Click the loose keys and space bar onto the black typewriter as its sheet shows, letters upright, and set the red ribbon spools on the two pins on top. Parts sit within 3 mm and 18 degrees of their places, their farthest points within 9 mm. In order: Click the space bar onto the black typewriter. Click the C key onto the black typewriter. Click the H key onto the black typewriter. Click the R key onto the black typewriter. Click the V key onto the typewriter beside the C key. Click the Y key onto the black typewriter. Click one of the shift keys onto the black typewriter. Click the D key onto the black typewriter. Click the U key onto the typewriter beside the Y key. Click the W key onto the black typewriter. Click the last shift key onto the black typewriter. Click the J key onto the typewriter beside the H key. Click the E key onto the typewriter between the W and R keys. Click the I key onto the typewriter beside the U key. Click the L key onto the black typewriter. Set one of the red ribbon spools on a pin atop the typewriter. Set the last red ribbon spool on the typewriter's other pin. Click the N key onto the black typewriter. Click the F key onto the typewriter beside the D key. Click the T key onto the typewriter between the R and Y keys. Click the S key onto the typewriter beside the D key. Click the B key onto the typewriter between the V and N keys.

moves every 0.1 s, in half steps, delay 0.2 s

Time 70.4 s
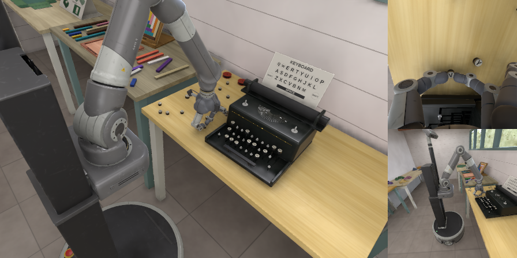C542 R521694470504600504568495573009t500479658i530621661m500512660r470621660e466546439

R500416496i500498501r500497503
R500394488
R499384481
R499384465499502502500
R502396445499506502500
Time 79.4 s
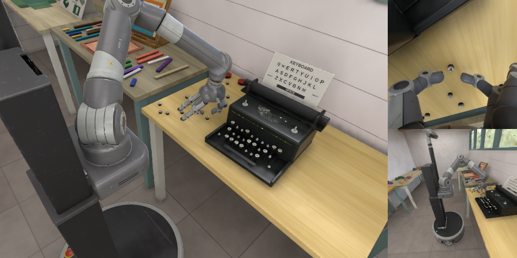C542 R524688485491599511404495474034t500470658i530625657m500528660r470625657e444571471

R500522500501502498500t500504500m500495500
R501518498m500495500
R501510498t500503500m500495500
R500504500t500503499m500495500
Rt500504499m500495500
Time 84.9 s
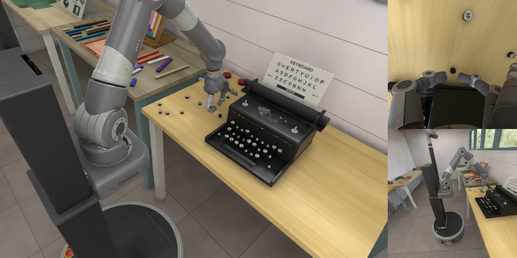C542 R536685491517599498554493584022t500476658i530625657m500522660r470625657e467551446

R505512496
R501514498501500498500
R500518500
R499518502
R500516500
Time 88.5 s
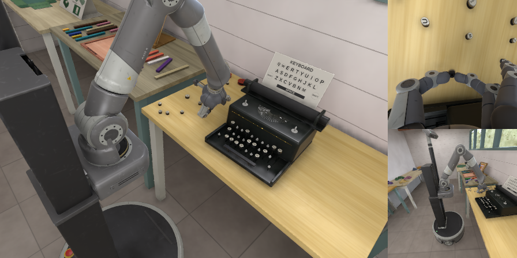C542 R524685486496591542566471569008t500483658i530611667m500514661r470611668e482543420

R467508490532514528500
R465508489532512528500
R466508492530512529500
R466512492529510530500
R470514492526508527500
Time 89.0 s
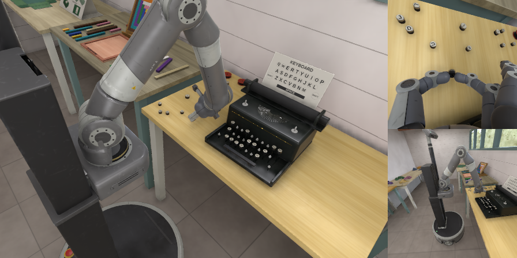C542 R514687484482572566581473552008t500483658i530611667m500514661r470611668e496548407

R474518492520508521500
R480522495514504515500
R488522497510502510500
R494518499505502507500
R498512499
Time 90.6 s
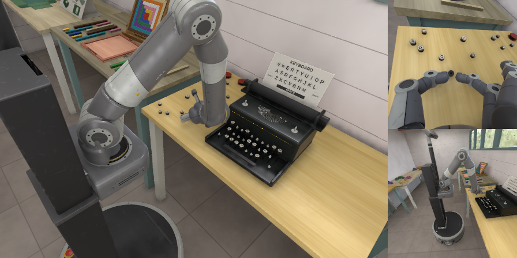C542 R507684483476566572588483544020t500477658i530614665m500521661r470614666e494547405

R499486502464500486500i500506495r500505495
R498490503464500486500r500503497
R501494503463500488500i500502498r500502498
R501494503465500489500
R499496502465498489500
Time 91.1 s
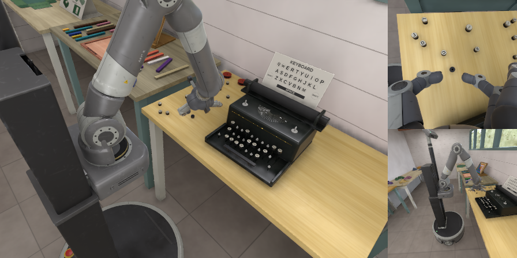C542 R508681482485588546586489549040t500467658i530623658m500530660r470623658e475538414

R499498502463498488500r500501500
R499500502463500488500
R499504502468500488500
R500508500471500490500
R500514500477500491500
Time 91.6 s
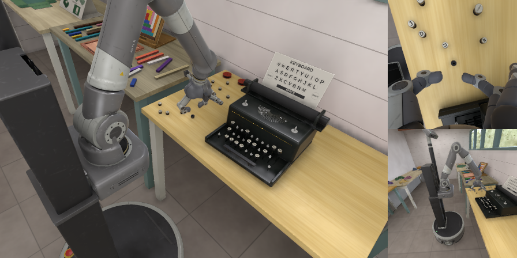C542 R508680482495599515586497552040t500467658i530624657m500530660r470626656e464538426

R500520500485498494500
R498520499490498497500
R500514500
R500508500
hold
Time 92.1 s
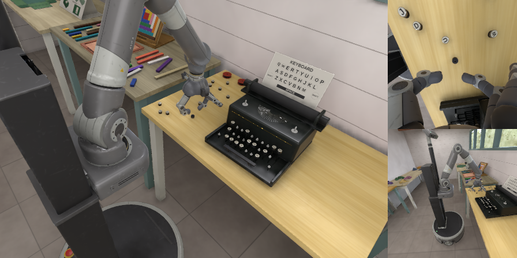C542 R508684482500600500585500552040t500467658i530624657m500530660r470625657e462542434

hold
hold
hold
R499500502497502498500t500506500m500495500
R500502504493504496500
R497506510488504493500m500495500
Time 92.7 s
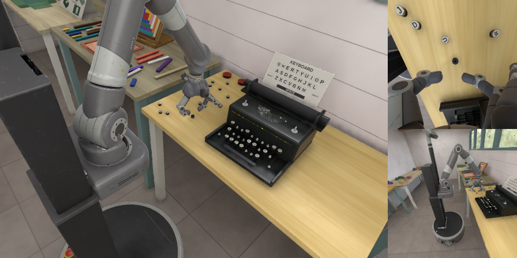C542 R508685482500600500585500552040t500467658i530624657m500530660r470625657e462542434

R497508512481506489500t500503500m500495500
R496506514477508484500t500503500
R495506516476508482500
R498506515478508483500t500499499
R499508513481506485500t500503497i500497503m500491496r500498502
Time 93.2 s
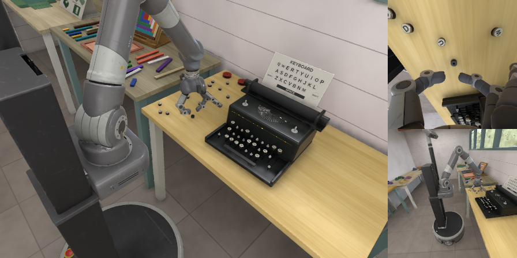C542 R507686485510598484588499547026t500473658i530624657m500523660r470625657e456546443

R498508511485504487500t500502500i500501500m500499500r500499500
R498508508489504491500t500504498i500498502m500493497r500499501
R497508505494502494500t500501501i500501499m500504502r500502498
R499510502r500504496
R500512500r500503497
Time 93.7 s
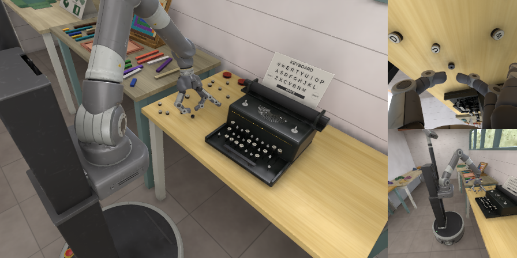C542 R507688487520593469590495542017t500476657i530623658m500517658r470622659e448554456

R500516500r500503497
R500518500r500504496
R500516500
R500514500
R500510500500500500500
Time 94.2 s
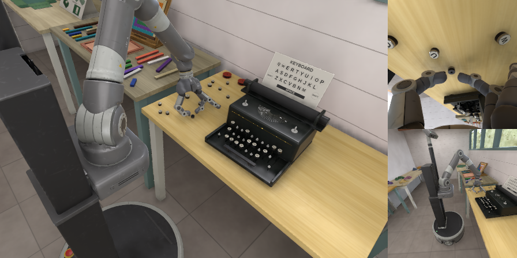C542 R507692487520593469590495543022t500476658i530624657m500521660r470622659e448556458

hold
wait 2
Rt500505500m500495500r500503498
hold
Rt500505500m500495500
Rt500504500m500495500
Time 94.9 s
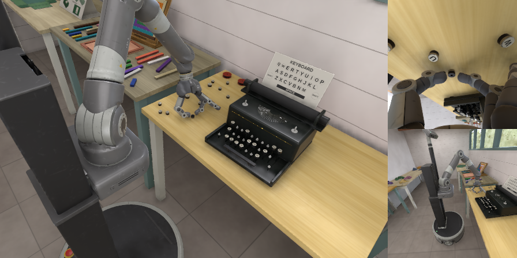C542 R507694488520593469590495543018t500478658i530624657m500520660r470623658e449557459

Rt500503500m500495500
Rt500503500m500495500
Rt500504500m500495500
Rt500500499i500499501m500497498r500499501
Rt500501498i500494505r500494505
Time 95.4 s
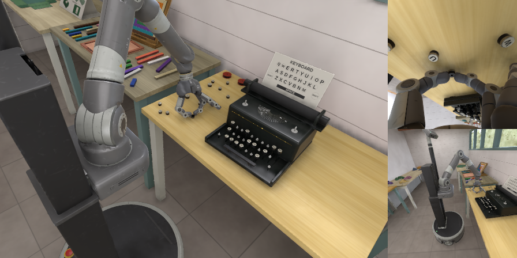C542 R507694488520593469590495543008t500482659i530624657m500514661r470624657e449557459

Ri500493506r500493506
Ri500492506r500492506
Ri500492506r500492506
hold
Ri500496503r500495503
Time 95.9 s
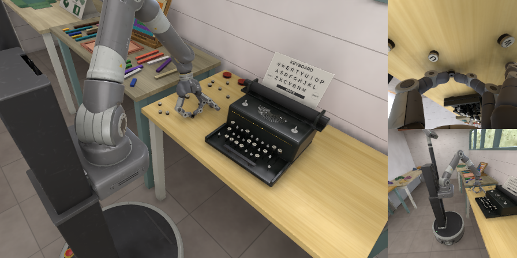C542 R507694487520593469590495543008t500482658i530617663m500513660r470617663e449557459

hold
R500492500499498502500
R500478500498496503500
R500458500494488510500
R502438501489476524500
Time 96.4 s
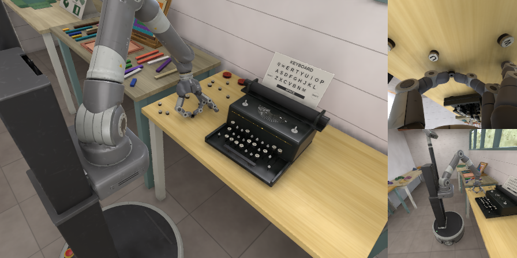C542 R507692488520593468590495544008t500482658i530612667m500513660r470610667e449556457

R504430500484464535500
R504432500482454543500
R502440501482448547500
R503450502485448549500
R503460502488448553500
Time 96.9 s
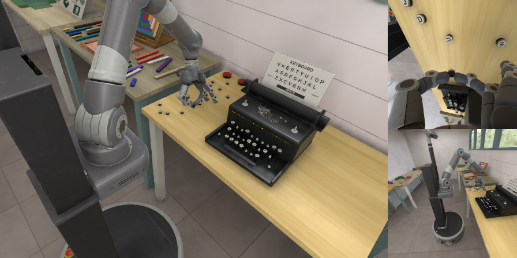C542 R507676488505592461568525569008t500482658i530612667m500513660r470610667e459552451

R503470502490448557500
R503480502494450559500
R504492500496450558500
R503504499500450560500
R502514501503452562500
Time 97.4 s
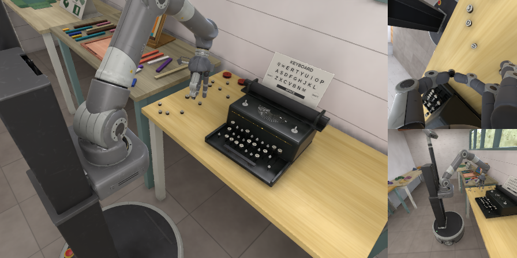C542 R507667488484586451514551585008t500482658i530612667m500513660r470610667e470557452

R502524501505456563500
R503536499508458562500
R502548501511458564500
R502558501514462564500
R503566499514466559500
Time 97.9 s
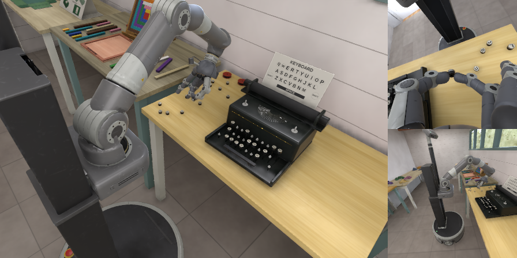C542 R507671488461572442448535578008t500482658i530612667m500513660r470610667e486572456

R501566498516472553500
R500560500513480545500
R500552500510486531500
R500542500506490517500
R500524500502496508500
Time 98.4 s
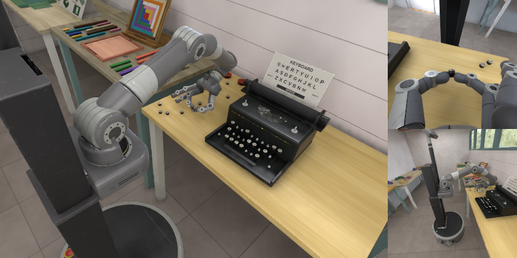C542 R507687488445555437420489560008t500482658i530612667m500513660r470610667e499598461

R500512500
hold
R500500500501500498500
R500500500
hold
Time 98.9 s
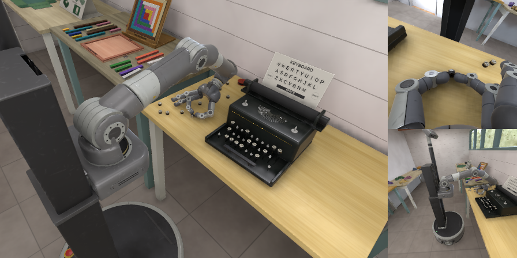C542 R507693488443551436419480556008t500482658i530612667m500513660r470610667e501606462

Rt500501500m500498499
R500498500t500501500m500499500
R500492500t500499500m500501500
R500480500503500499500t500497500m500503500
R501466498505500496500t500495500m500505500
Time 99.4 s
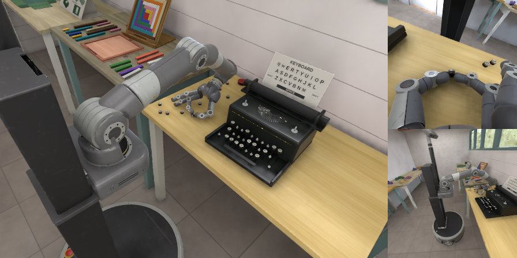C542 R507693488443552436419481556008t500482658i530612667m500513660r470610667e501605462

R501458498513500489500t500489500i500506496m500512500r500506496
R500460500520500481500t500487500i500509493m500515500r500509494
R500466500525500477500t500490500i500510492r500511492
R497476501528500475500i500507494r500508494
R500482500531500474500i500505496r500505496
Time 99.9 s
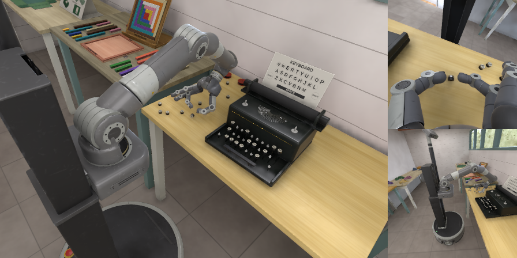C542 R508685488448562441418482554028t500473658i530616664m500524660r470615664e500590457

R500486500531500474500t500499500r500503497
R500488500529500473500
R498490499529500473500
R498492499530500476500
R501494498530500476500
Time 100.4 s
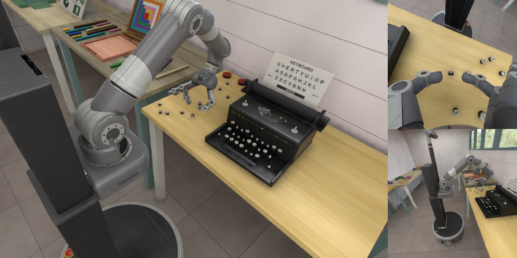C542 R508681488467586462414489550040t500467658i530625657m500531660r470624657e493565444

R501496498529498473500
R498498499528498475500
R498502499525500480500
R503508499522500482500
R503514499515500486500
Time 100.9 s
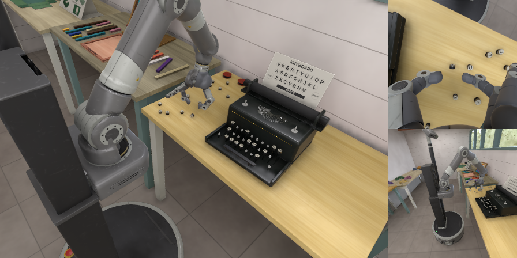C542 R508680489491599489412497548040t500467658i530625657m500531660r470624657e480546429

R500518500509500492500
R500516500
R500512500
R500504500501500498500
R500500500
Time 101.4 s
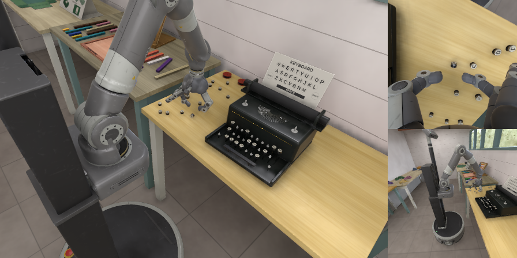C542 R508684489500600499412500548040t500467658i530624657m500531660r470624657e478544427

hold
hold
hold
R498502499504502500500t500506500m500495500
R497506498509504501500
R494510494518508501500m500495500
